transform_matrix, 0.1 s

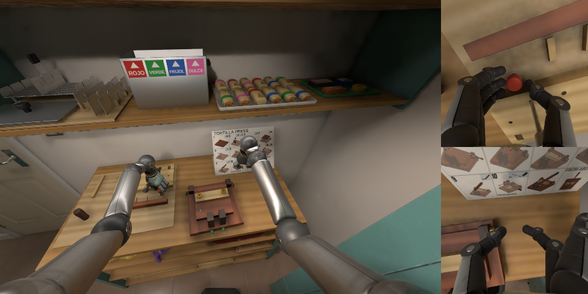R 700 -132 173, 30 -4 -95, 14 -99 8, 27, tips 0 -23 145, 23 101 130, 0 22 147, -23 101 131. L 632 363 43, -1 0 -100, 23 97 0, 32, tips 0 26 145, 23 -24 147, 0 -24 147, -23 -23 147. Base. Head 0 41. Camera 141 2 810, 75 0 -66, 0 -100 0
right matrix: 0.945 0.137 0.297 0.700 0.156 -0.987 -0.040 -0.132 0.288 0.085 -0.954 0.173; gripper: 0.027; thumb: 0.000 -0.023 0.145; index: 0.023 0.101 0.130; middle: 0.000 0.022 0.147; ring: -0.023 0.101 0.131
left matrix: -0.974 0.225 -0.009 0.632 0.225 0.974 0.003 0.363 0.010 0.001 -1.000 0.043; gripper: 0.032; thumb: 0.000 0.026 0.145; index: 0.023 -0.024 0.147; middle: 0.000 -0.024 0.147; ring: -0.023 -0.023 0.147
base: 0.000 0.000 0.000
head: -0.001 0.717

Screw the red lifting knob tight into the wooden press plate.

right matrix: 0.945 0.137 0.298 0.700 0.156 -0.987 -0.040 -0.132 0.289 0.085 -0.954 0.173; thumb: 0.000 -0.024 0.145; index: 0.023 0.103 0.129; ring: -0.023 0.103 0.128
left matrix: -0.974 0.228 -0.005 0.631 0.228 0.974 0.003 0.363 0.006 0.001 -1.000 0.040; gripper: 0.023; thumb: 0.000 0.021 0.145; index: 0.023 -0.019 0.146; middle: 0.000 -0.019 0.147; ring: -0.023 -0.019 0.147
